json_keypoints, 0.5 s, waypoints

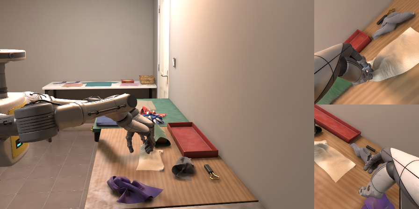R 657 -174 138, -2 19 -98, 99 12 0, 48, tips 13 19 134, 25 83 136, 7 83 135, -12 84 131. L 707 118 65, 2 0 -100, -98 19 -2, 0, tips 17 -43 134, 26 -55 135, 8 -53 135, -12 -51 132. Base. Camera 601 -1314 571, 11 97 -21, 99 -11 1
{"right": {"points": [659.4, -196.8, 255.5, 623.0, -177.9, 137.7, 690.4, -169.8, 137.7], "thumb": [13.4, 19.1, 134.2], "index": [24.6, 83.1, 135.6], "middle": [6.6, 83.2, 135.2], "ring": [-11.6, 83.6, 131.3]}, "left": {"points": [704.2, 118.0, 185.4, 697.0, 120.0, 65.2, 716.6, 116.1, 65.6], "thumb": [17.4, -43.5, 134.4], "index": [26.2, -55.0, 135.4], "middle": [8.0, -52.8, 135.5], "ring": [-11.7, -51.3, 131.6]}, "base": [0.0, 0.0, 0.000]}

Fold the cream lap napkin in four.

{"right": {"points": [655.5, -224.2, 247.1, 619.5, -176.3, 137.8, 687.4, -173.1, 137.9], "thumb": [13.2, 18.9, 134.2], "index": [24.6, 82.5, 135.6], "middle": [6.5, 83.5, 135.2], "ring": [-11.5, 84.0, 131.3]}, "left": {"points": [688.8, 105.1, 248.1, 684.9, 106.3, 127.7, 704.5, 102.6, 128.7], "thumb": [20.9, -75.0, 118.9], "index": [21.1, -38.6, 127.6], "middle": [5.7, -42.7, 129.9], "ring": [-11.7, -51.8, 131.5]}}
